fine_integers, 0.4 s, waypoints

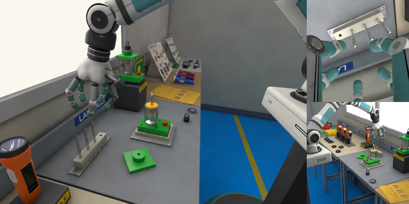R 756 110 184, 23 4 -97, 96 15 24, 71, tips 0 -44 146, 41 -14 147, 26 35 147, -26 35 147, -42 -13 147. Camera 492 548 428, 13 -89 -43, -98 -17 5
75625,10972,18362,19338,22608,2690,7140,0,-4365,14647,4148,-1351,14698,2580,3509,14658,-2583,3549,14690,-4167,-1344,14669

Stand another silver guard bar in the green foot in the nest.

75748,11158,17286,20331,23788,222,7153,0,-4389,14640,4161,-1346,14692,2513,3461,14649,-2582,3562,14684,-4180,-1340,14663
